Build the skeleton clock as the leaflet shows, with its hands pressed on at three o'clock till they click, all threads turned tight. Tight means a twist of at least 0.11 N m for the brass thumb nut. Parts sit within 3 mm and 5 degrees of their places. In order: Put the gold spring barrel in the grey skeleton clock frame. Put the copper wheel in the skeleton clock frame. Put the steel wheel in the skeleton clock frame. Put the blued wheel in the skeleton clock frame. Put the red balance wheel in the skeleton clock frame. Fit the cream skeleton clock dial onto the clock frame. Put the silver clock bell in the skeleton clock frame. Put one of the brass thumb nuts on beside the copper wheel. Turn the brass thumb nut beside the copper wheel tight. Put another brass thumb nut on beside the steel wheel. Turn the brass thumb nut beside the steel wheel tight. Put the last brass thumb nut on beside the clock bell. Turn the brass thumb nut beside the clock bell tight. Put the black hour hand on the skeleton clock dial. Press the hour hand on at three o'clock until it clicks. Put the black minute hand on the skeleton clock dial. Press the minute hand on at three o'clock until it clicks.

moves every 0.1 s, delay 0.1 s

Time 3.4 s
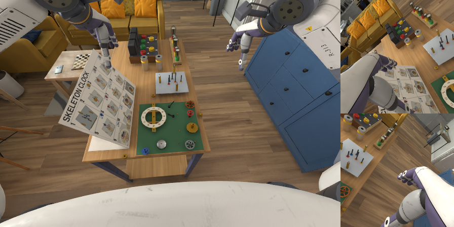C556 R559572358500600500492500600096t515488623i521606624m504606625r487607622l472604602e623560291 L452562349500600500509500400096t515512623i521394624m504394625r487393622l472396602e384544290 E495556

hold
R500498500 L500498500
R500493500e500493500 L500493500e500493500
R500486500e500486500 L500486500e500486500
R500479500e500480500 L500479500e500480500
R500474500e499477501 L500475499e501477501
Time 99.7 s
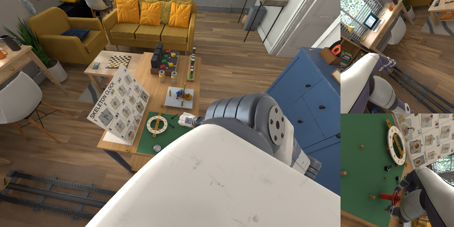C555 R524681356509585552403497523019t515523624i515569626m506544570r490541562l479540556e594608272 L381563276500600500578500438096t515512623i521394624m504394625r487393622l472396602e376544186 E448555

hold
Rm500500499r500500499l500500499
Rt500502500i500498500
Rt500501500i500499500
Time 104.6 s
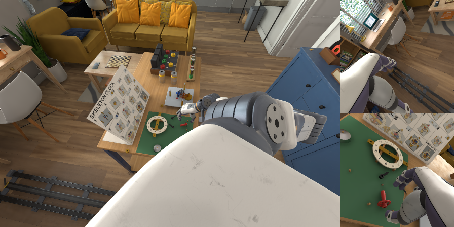C555 R524673357500600500405500533052t515513625i524579625m506581625r490541566l479539559e602592300 L381563276500600500578500438096t515512623i521394624m504394625r487393622l472396602e376544186 E448555

Rt500499500i500499500m500499500r500499500l500500501
Rt500502500i500496500m500496500r500500499l500500499
Rt500502500m500496500r500500501l500500501
Ri500501500m501500500
Rt500498500i499505501m500497498
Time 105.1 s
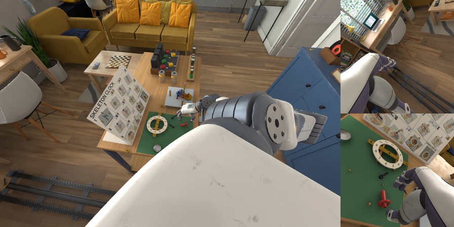C555 R524673357500600500405500533048t515515625i524578625m506578625r490540565l478539559e602592300 L381563276500600500578500438096t515512623i521394624m504394625r487393622l472396602e376544186 E448555

Rt500489501i497513501m499482488
Rt500483501i495521500m499469470
Rt501481500i494520498m500473461
Rt500483498i495510498m501485464
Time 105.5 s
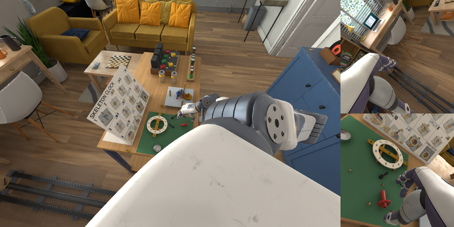C555 R524673357500600500405500533058t515501626i520597626m505552603r490540566l478539559e602592300 L381563276500600500578500438096t515512623i521394624m504394625r487393622l472396602e376544186 E448555

Ri497505498m501495480
Rm500499492
Rm500500498
Rt500499500m500500499
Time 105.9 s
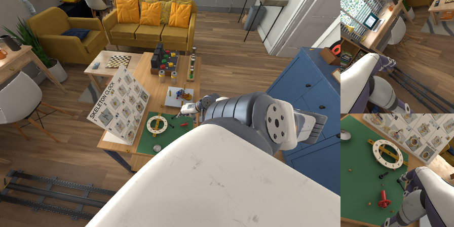C555 R524673357500600500405500533070t515488623i516603625m506544575r490540566l478539559e602592300 L381563276500600500578500438096t515512623i521394624m504394625r487393622l472396602e376544186 E448555

hold
R500499500500501500500t500513502i499493501
R501497500500506502500i499488501
R503496500499511504500t500514500i500490500
R503498500499515505500t500509500i500494499
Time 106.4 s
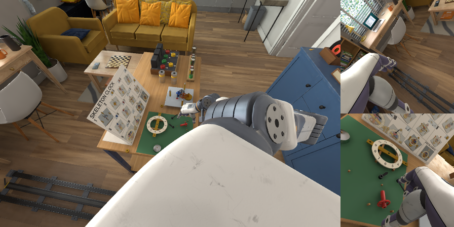C555 R524672357499600500406499535057t515498625i515595627m506544574r490540566l478539560e602592299 L381563276500600500578500438096t515512623i521394624m504394625r487393622l472396602e376544186 E448555

R503500500499516506500t500510499i500493499
R502501500499516506500t500512500i500490500
R502502500498516506500t500504500i500489500
R501503500497517506500t500504500i500496500
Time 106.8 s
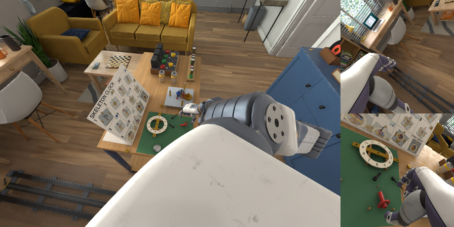C555 R525672357491600499416493555038t515511624i515584626m506544574r490540566l478539560e602597290 L381563276500600500578500438096t515512623i521394624m504394625r487393622l472396602e376544186 E448555

R502503500497517506500t500502500i500497500
R502502500497517506500
R501502500497516505500i500496500
R501503500496516505500t500502500i500495500m500500498r500500498l501500498
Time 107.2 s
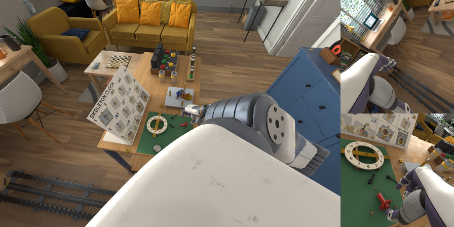C555 R526673357482598498433489573031t515515624i515578626m506544574r490540566l478539560e599603279 L381563276500600500578500438096t515512623i521394624m504394625r487393622l472396602e376544186 E448555

R501503500496516505500t500501500i500500499m501500500r499500500l501500500
R501503500496516506500i500502500m500500501r500500501
R501503500496516506500m500500501l500500501
R501503500495516505500
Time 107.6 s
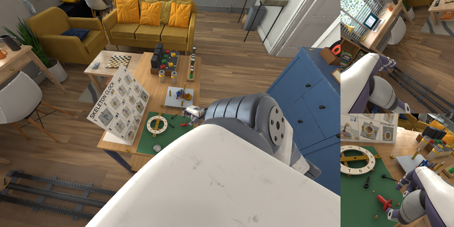C555 R526674357474597497452489587029t515516624i515576625m507543574r490540566l479539559e592610270 L381563276500600500578500438096t515512623i521394624m504394625r487393622l472396602e376544186 E448555

R501504500494516505500
R501503500494516505500e483512486
R501503500494516506500e489507490
R501503500494515506500e493504494
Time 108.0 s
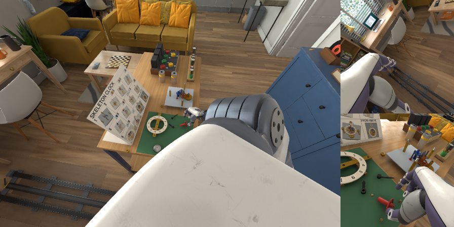C555 R526675357466594497473494596030t515516624i515578626m506544574r490540566l479539560e584616263 L381563276500600500578500438096t515512623i521394624m504394625r487393622l472396602e376544186 E448555

R501503500494514505500e494504496
R500502500496509503500
hold
hold
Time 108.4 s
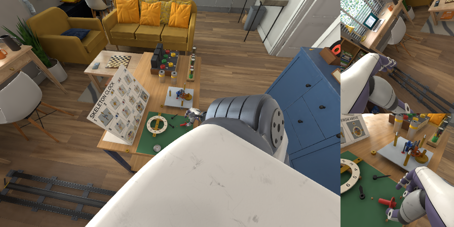C555 R526676357459591497492500600030t515516624i515578626m506544574r490540566l479539560e582618261 L380562276500600500578500438096t515512623i521394624m504394625r487393622l472396602e376544186 E448555

hold
R500501500
R500509500e505497506
R499517500499500499500e508496510
